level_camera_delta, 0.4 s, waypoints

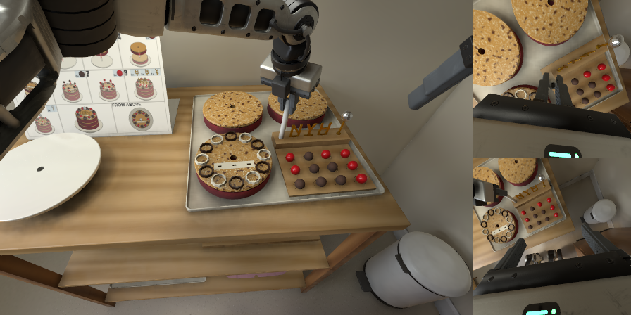R 275 135 209, 5 91 42, 99 0 -12, 110. L 124 294 431, 18 95 25, 81 0 -59, 13. Base. Camera 425, 0 74 67, 100 0 0

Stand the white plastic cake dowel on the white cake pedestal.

R500500500 L500487500500500500496 B500500500
